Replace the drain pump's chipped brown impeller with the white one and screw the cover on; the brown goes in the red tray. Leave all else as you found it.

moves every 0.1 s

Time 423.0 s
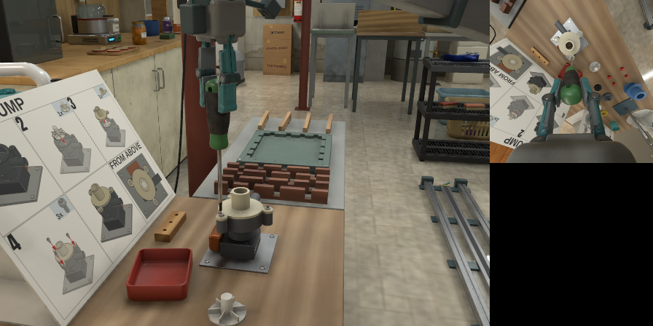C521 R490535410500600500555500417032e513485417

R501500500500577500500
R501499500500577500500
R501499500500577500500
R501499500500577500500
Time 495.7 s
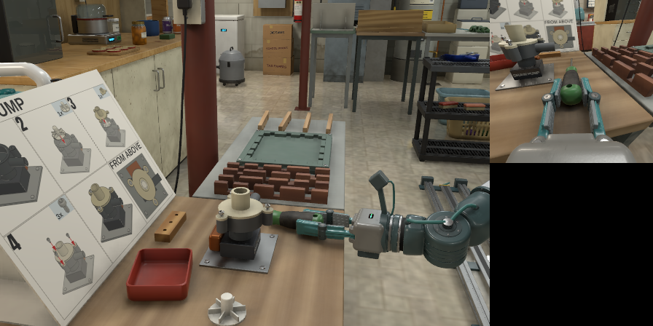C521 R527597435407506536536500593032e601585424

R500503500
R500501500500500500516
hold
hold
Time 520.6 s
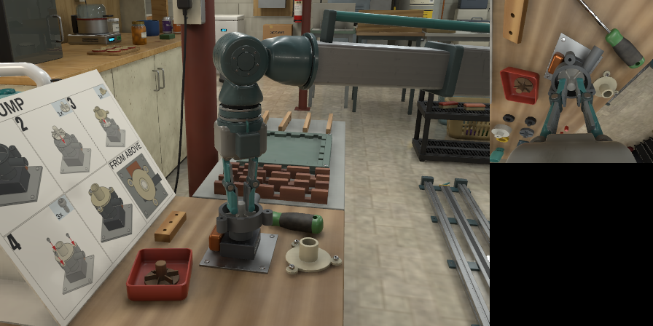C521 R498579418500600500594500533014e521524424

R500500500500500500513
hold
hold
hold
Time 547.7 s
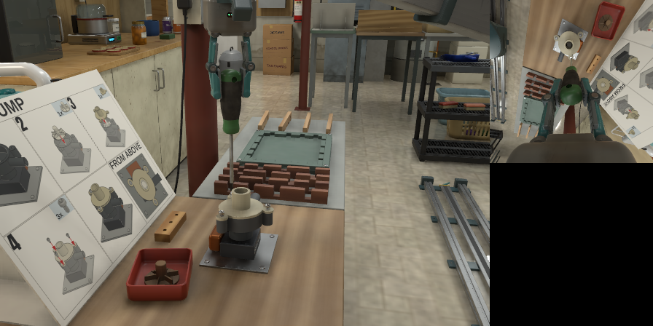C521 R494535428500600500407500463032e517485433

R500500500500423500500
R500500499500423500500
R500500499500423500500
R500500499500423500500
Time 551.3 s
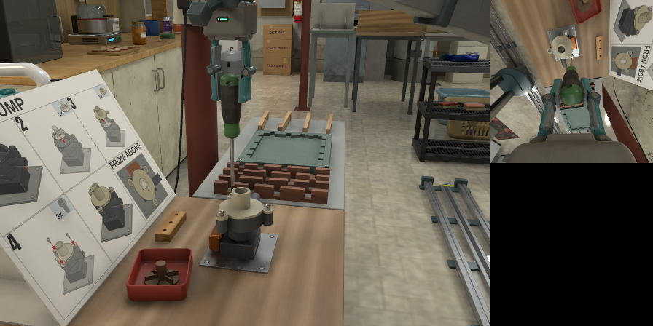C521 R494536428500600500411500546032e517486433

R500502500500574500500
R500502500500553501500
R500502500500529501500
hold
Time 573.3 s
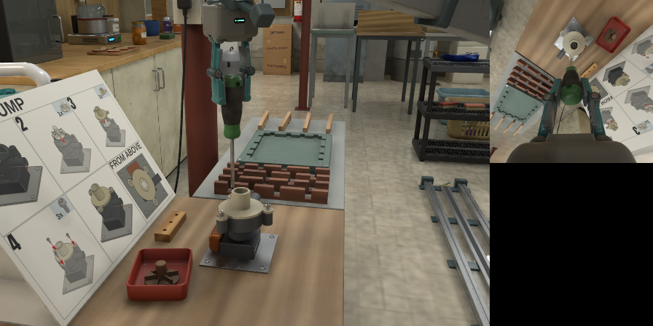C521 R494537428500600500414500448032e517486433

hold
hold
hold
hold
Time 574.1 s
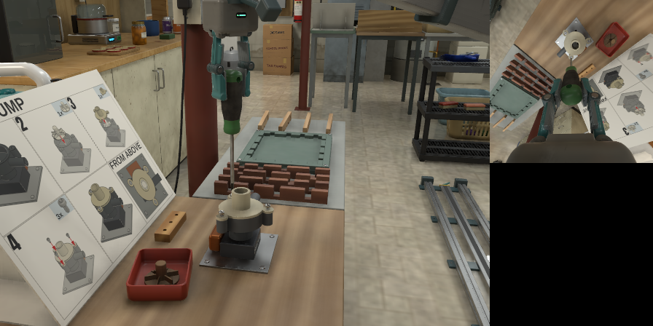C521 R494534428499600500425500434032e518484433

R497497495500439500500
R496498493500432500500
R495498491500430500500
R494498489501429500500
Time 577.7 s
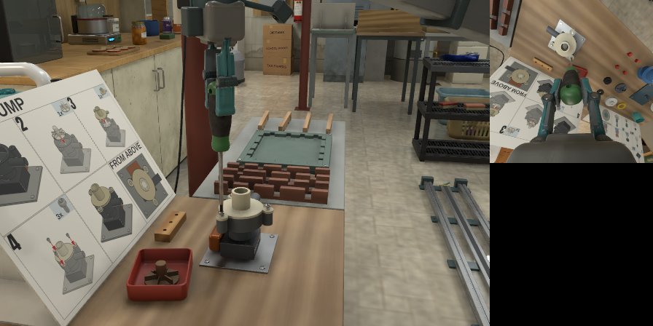C521 R491536409499600500531500405032e514485416

R499503501500574500500
R499503501499574500500
R499503501499573500500
R499503501500573500500
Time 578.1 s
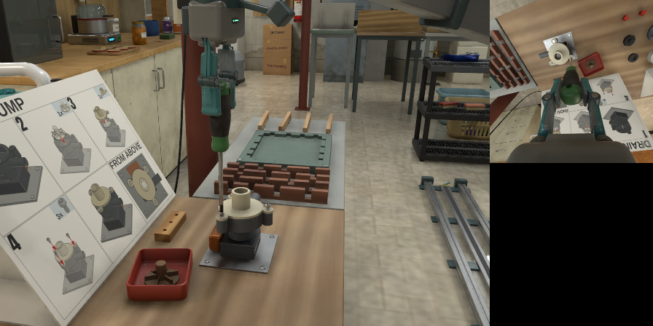C521 R490536410500600500450500414032e514485417

R500503501500573500500
R500503501500574500500
R500503501500574500500
R500503500500574500500
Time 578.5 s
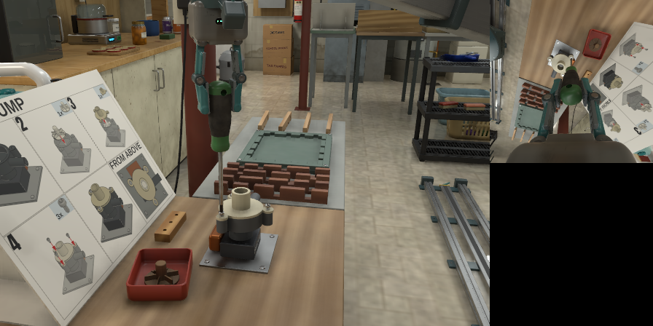C521 R490536410500600500402500480032e514485417

R500503500500574500500
R500503500500574500500
R500503500500574500500
R500503500500570500500
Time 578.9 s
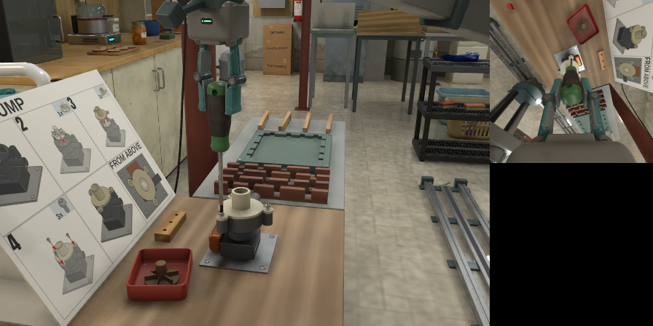C521 R491536410500600500420500560032e514486417

R500503500500550500500
R500503500500528500500
hold
hold
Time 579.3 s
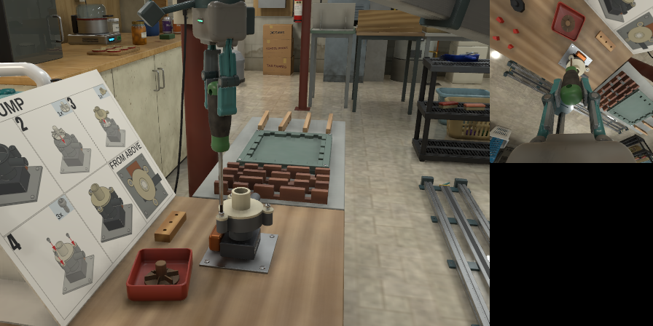C521 R491536410499600500453500588032e514486417

hold
hold
R500499500
R499495500500496500500
R499495500500475500500
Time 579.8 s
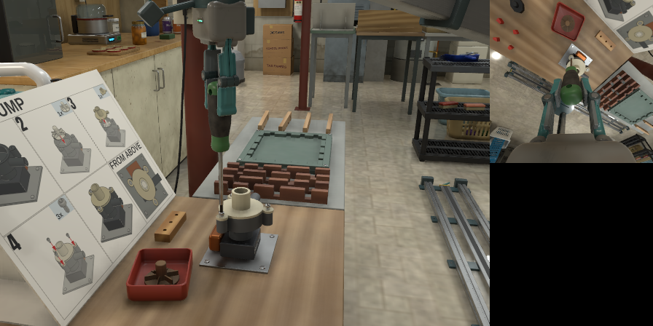C521 R491536410500600500453500588032e514485417

R499495501501451500500
R500498501501433500500
R500499500501426500500
R500500500500424500500
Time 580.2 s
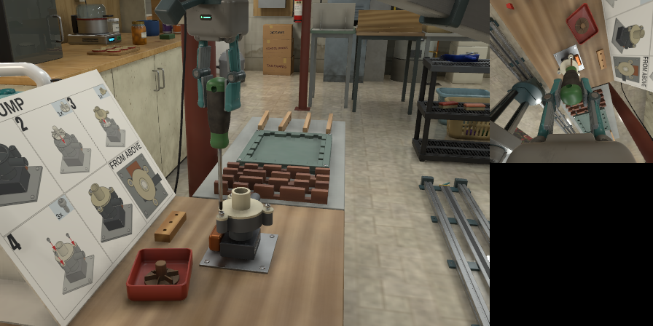C521 R490534410499600500409499541032e514484417

R499500500500424500500
R499500500500424500500
R499500500500423500500
R500499499501423500500
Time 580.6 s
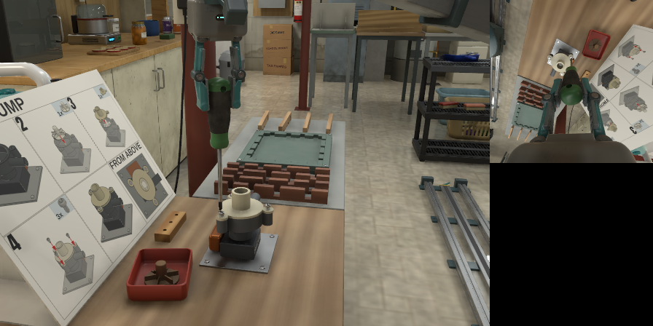C521 R490535410499600500410499456032e514484417

R500500499501423500500
R500500499501423500500
R500500500500423500500
R500500500500423500500
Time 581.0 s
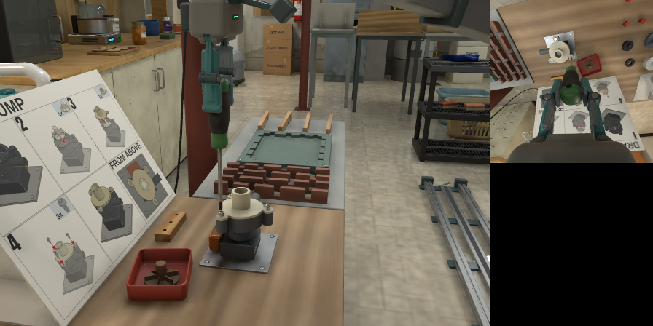C521 R490535409499600500478500402032e514484416

R500499500500423500500
R500499499501423500500
R500499499501423500500
R501500499501423500500
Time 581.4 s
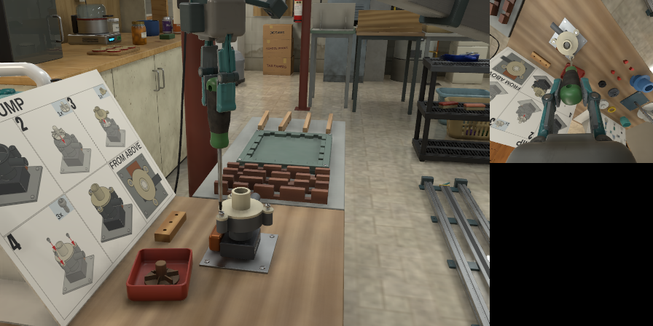C521 R490534409499600500563500422032e514484416

R501500500500423500500
R501500500500423500500
R501500500500423500500
R501500500501423500500
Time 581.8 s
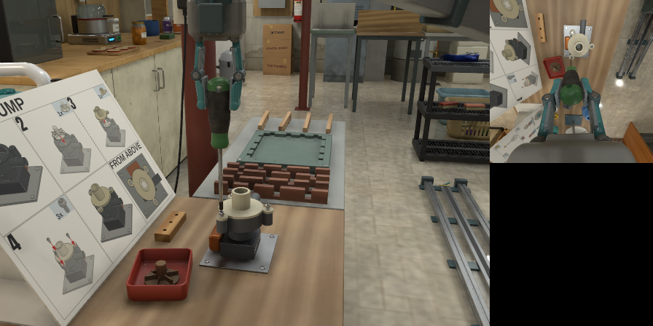C521 R490534409500600500600500500032e514484416

R501500500501428500500
R500503500500448500500
R500506500500476500500
R500507500500515500500
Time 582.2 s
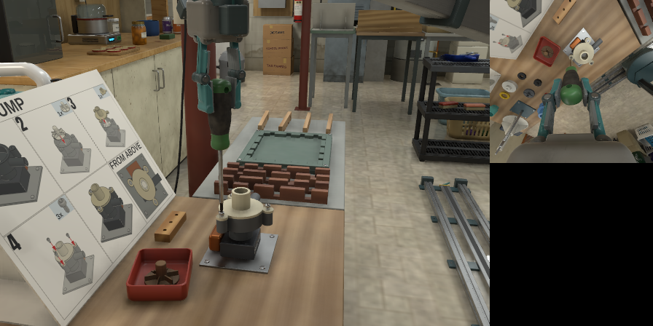C521 R491535409500600500579500561032e514485416

R500504500500546500500
R500502500500566500500
R499502500500574500500
R499502500500577500500
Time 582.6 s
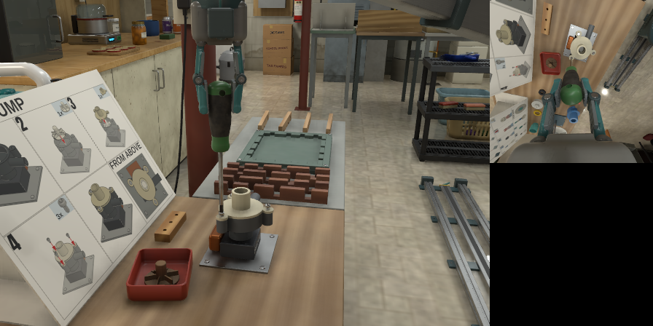C521 R491536409499600500600501504032e514485416

R499502500500578500500
R499502500499578500500
R499502501499578500500
R499502501499578500500
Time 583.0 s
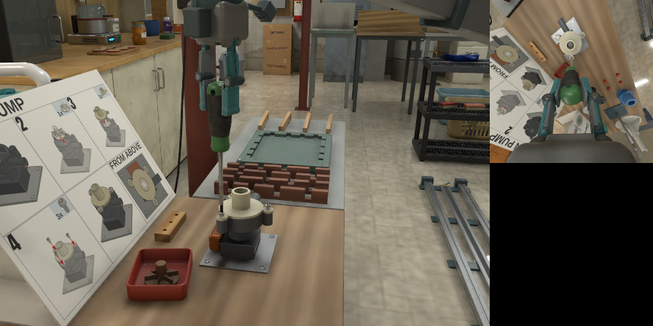C521 R490536409499600500566500425032e514486416

R499502501500578500500
R499502500500578500500
R499502500500578500500
R499502501500578500500
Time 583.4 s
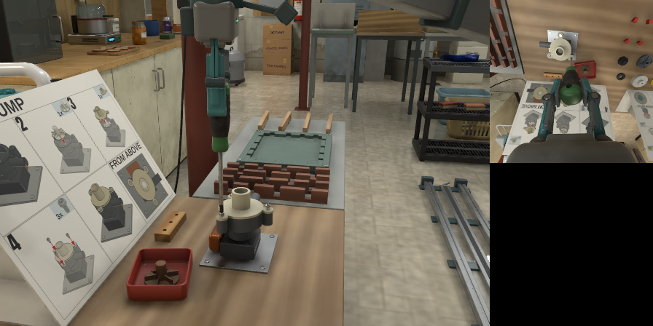C521 R490536409500600500482500402032e513486416

R499502501500578500500
R500502501500578500500
R500502501500578501500
R500502501500577501500
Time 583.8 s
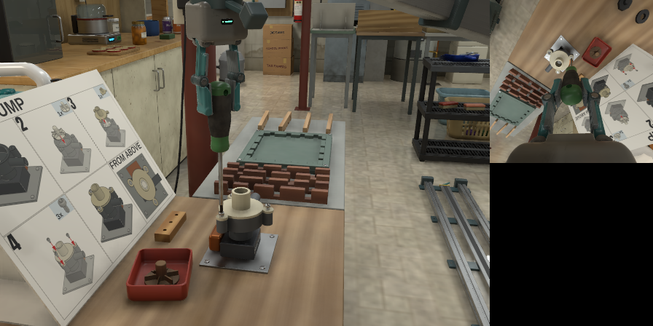C521 R490536410500600500412500452032e513486416

R500502501500577500500
R500502500500578500500
R500502500500578500500
R501502500500578500500
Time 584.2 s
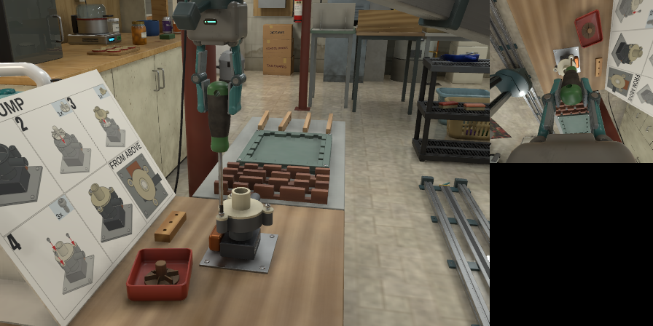C521 R490536410500600500408500538032e514486417

R500502500500574500500
R500502500500553500500
R500502500500529500500
hold
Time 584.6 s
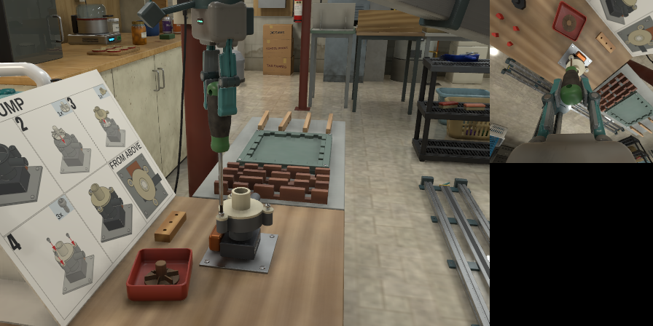C521 R491536410500600500451500587032e514486417

hold
hold
hold
R499498500
R499495500501496500500
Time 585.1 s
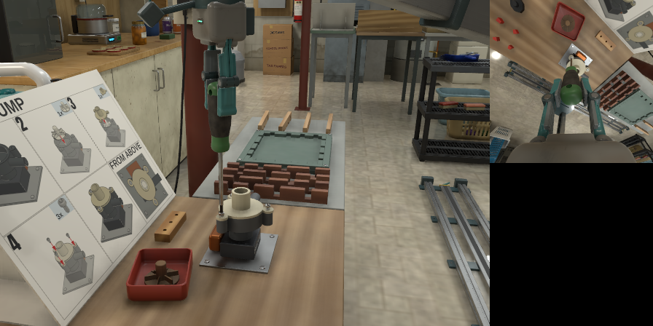C521 R491536410500600500453500588032e514486417

R499495500501476500500
R500496500501452501500
R500498500500433500500
R499499500500426500500
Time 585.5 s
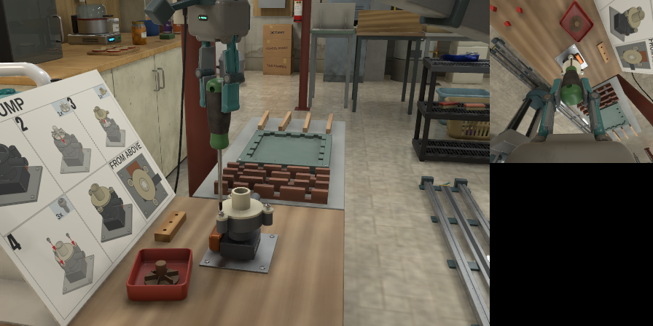C521 R490535410499600500420499560032e514484416

R499499500500424500500
R499500500500423500500
R500500500500423500500
R500500500501423500500
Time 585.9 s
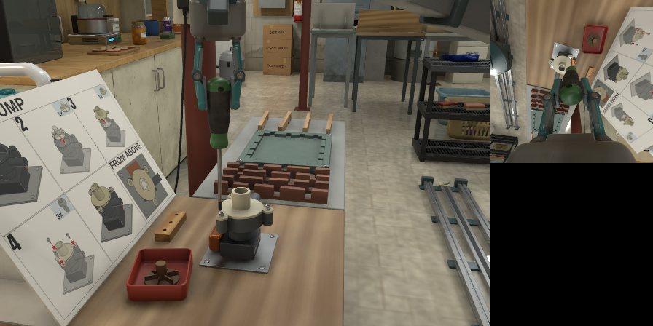C521 R490535410499600500403499476032e514484417

R500500500501423500500
R500500499501423500500
R499500499500423500500
R500500499500424500500
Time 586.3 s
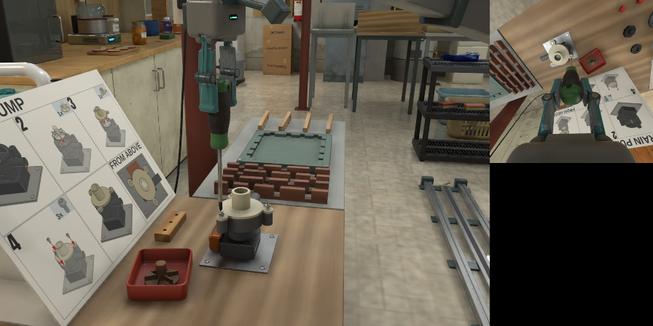C521 R490535409499600500458500409032e514484416

R500500499500424500500
R500500500501423500500
R500499500501423500500
R500499500501423500500
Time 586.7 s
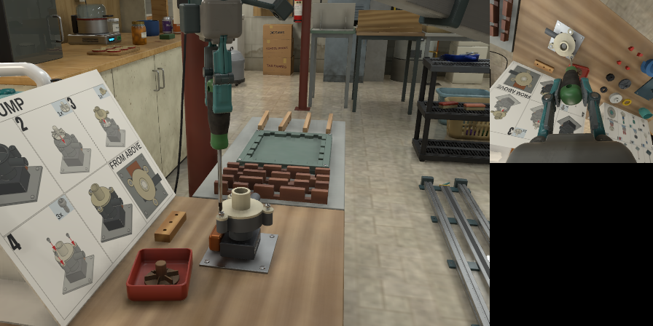C521 R490535409499600500544500410032e513484416

R501499499500423500500
R501500499500423500500
R501500500500423500500
R501500500501423500500
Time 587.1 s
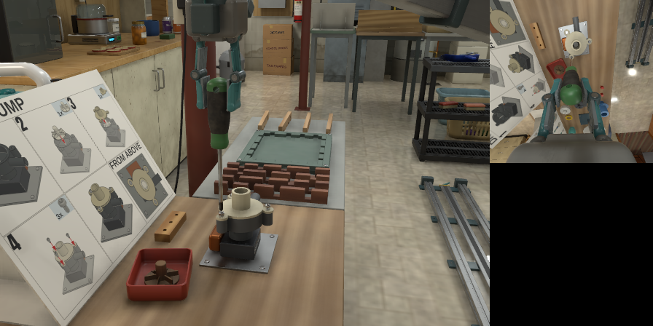C521 R490535409500600500597500478032e514484416

R501500501501423500500
R501500500501427500500
R500503500500448500500
R500506500500476500500
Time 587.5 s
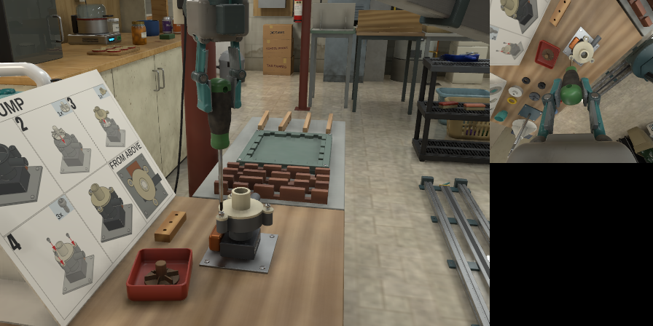C521 R491535409500600500583500556032e514485416

R500506500499515500500
R500504500500546500500
R499503500500567500500
R499502500500575500500
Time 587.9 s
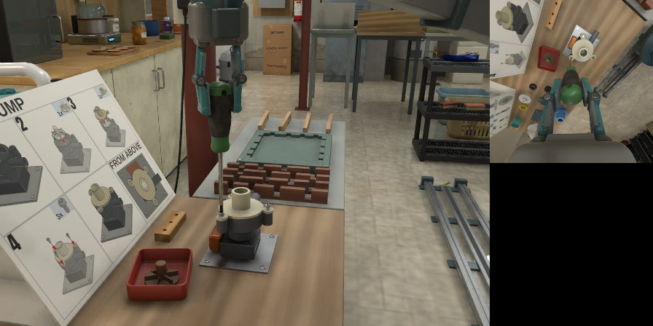C521 R491536409500600500597500525032e514486416

R499502500500577500500
R499502500499577500500
R499502500500578500500
R499502500500578500500
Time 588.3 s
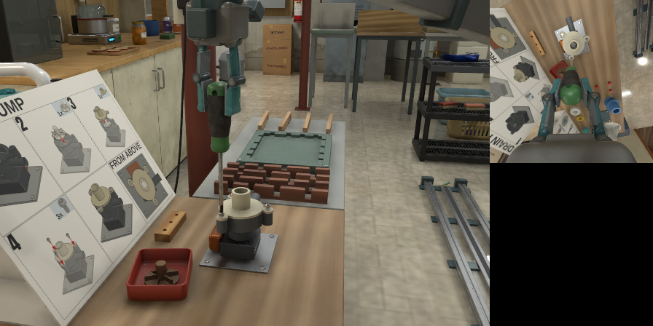C521 R490536409500600500581500441032e514486416

R499502500500578500500
R499502500500578501500
R499502501499578501500
R499502501499578501500
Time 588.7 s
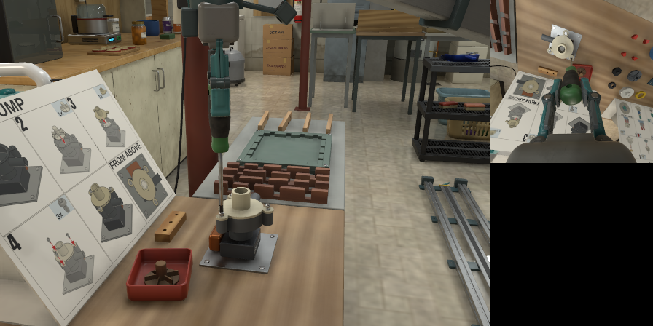C521 R490536409500600500505500400032e513486416

R499502501499578500500
R499502501500578500500
R499502500500578500500
R500502500500578501500
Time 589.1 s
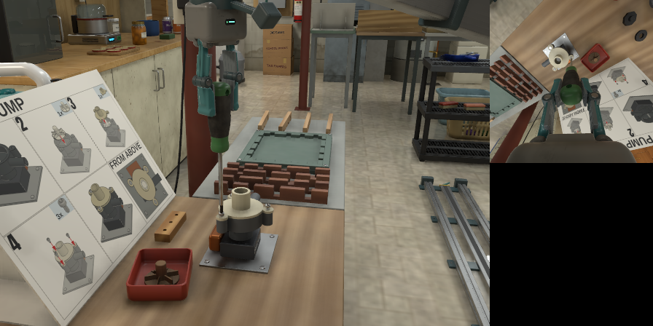C521 R490536409500600500425500434032e513486416

R500502500500577501500
R500502501500577501500
R500502501500578501500
R500502500500578500500
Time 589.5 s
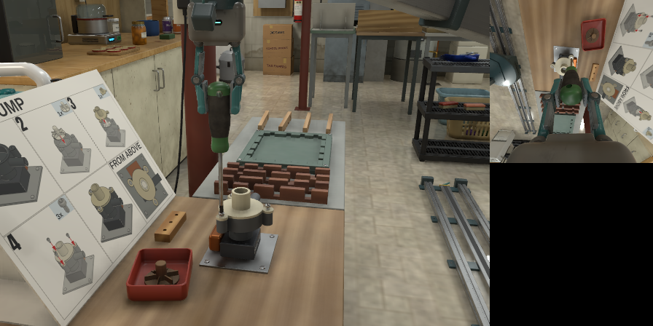C521 R490536410500600500401500516032e513486416

R500502500500578500500
R500502500500574500500
R500502500500553501500
R500502500500529501500
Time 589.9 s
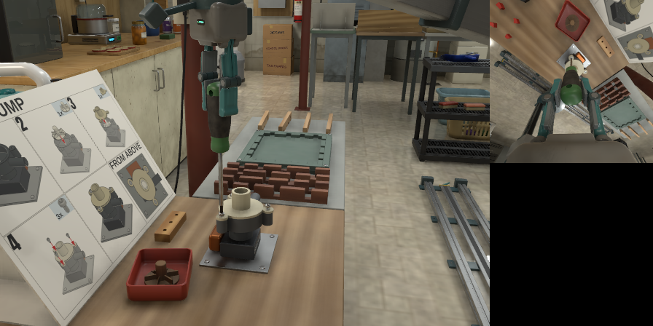C521 R491536410500600500445500584032e514486417

hold
hold
hold
R499502500500501500500
hold
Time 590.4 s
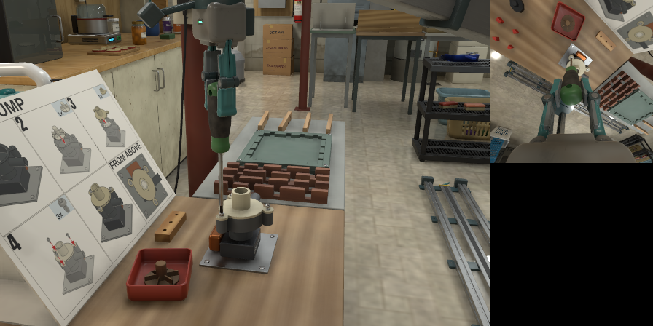C521 R491536410500600500453500588032e514486417

hold
R499498500
R499495500500496500500
R499495500500475500500
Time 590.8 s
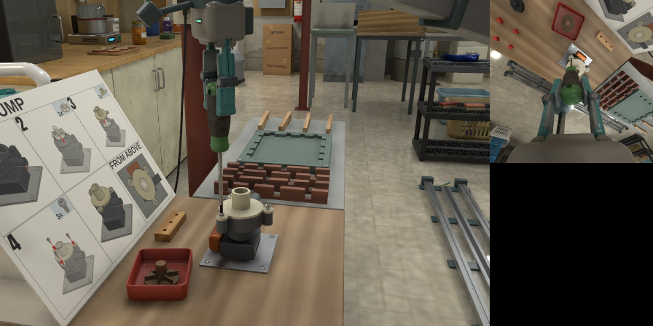C521 R490535409500600500451500587032e514485416

R500496500500451501500
R500498500500433501500
R500499500501426500500
R499499500501424500500
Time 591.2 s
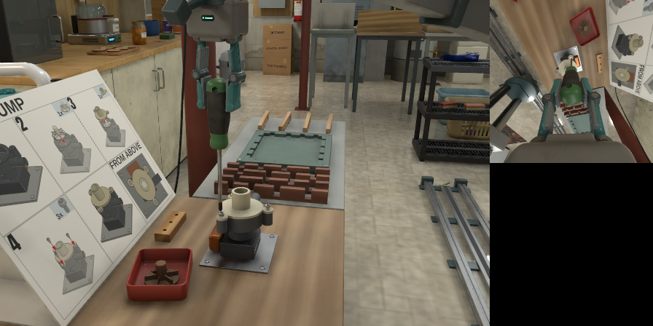C521 R490535410499600500405499531032e514484417

R499500500501424500500
R499500500500424500500
R500500500500423500500
R500500500500423500500
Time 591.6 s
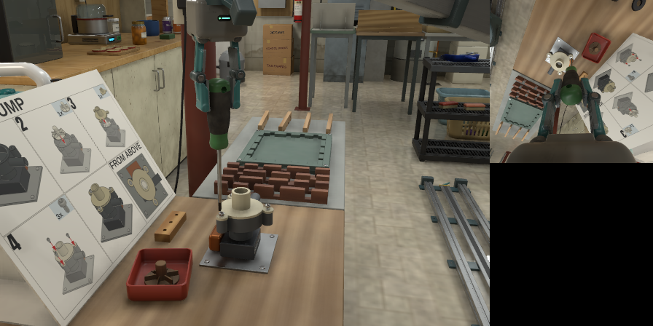C521 R490535409499600500416499446032e514484416

R500500500501423500500
R500500499501423500500
R500500499501423500500
R500500499501423500500
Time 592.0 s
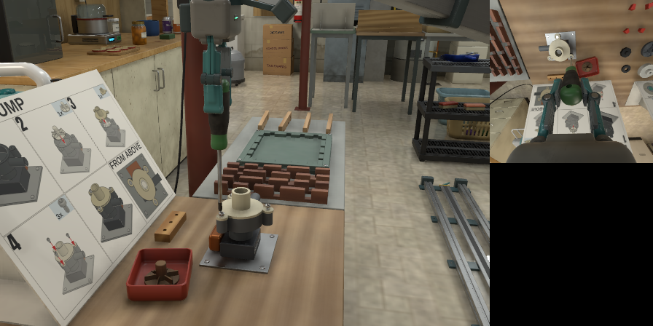C521 R490535409499600500490500401032e514485416

R500499500500423500500
R500499500500423500500
R500499500500423500500
R501500499501423500500
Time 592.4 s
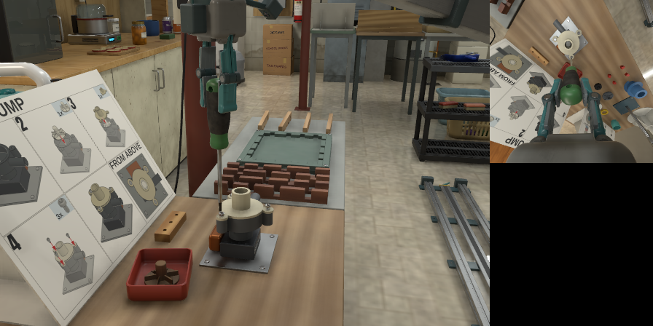C521 R490535409499600500571500430032e513484416

R501500499501423500500
R501500500501423500500
R501500500501423500500
R501500501500423500500
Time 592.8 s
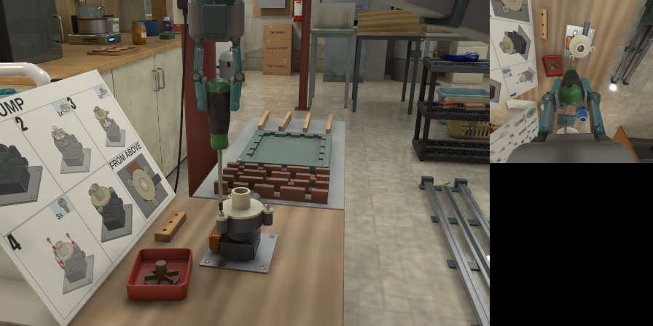C521 R490535409500600500599500511032e514485416

R501500500500428500500
R500503500500448500500
R500506500500476500500
R500506500500515500500
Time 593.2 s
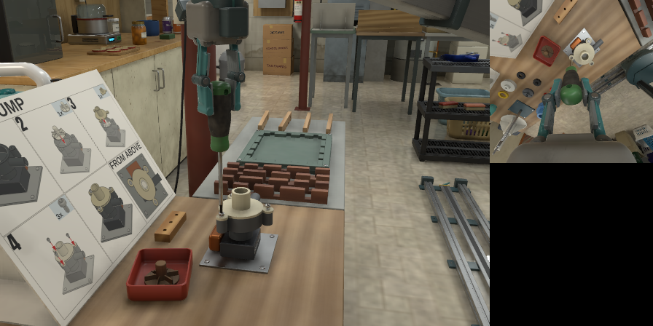C521 R491536409500600500580500560032e514485416

R500504500500546500500
R499503500500567500500
R499502500500575500500
R499502500500577500500
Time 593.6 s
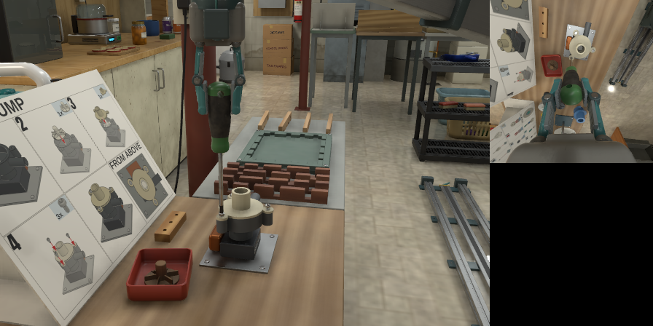C521 R490536409500600500600500492032e514486416

R499502500500577500500
R499502500500578500500
R499502500499578500500
R499502500499578500500
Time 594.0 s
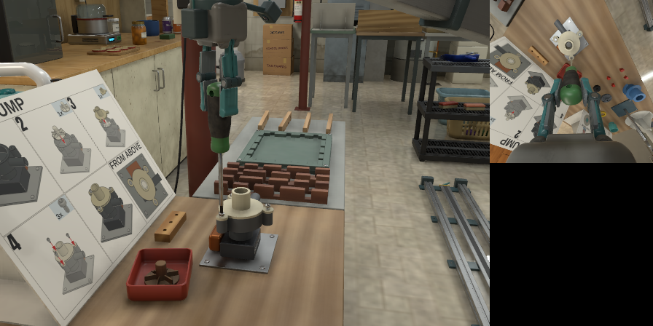C521 R490536409500600500557500418032e513486416

R499502500499578500500
R499502500500578500500
R499502500500578500500
R499502500500577501500
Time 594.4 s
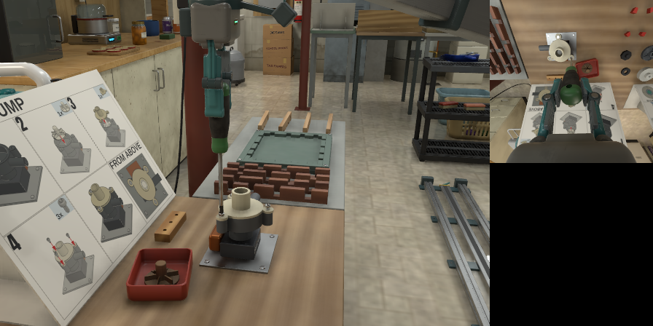C521 R490536409500600500471500404032e513486416

R500502501499577501500
R500502501499578501500
R500502501499578501500
R499502500500578500500
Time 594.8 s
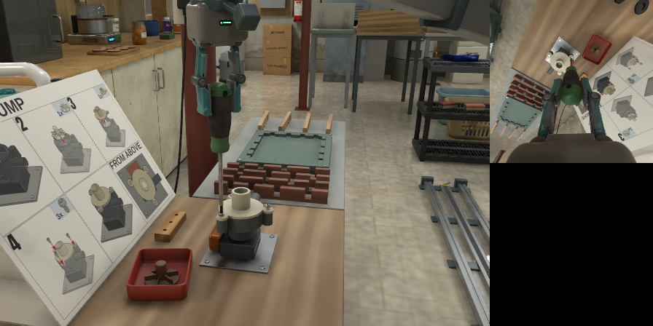C521 R490536410500600500408500462032e513486416

R499502500500578500500
R500502500500578501500
R500502500500578501500
R500502500500578501500
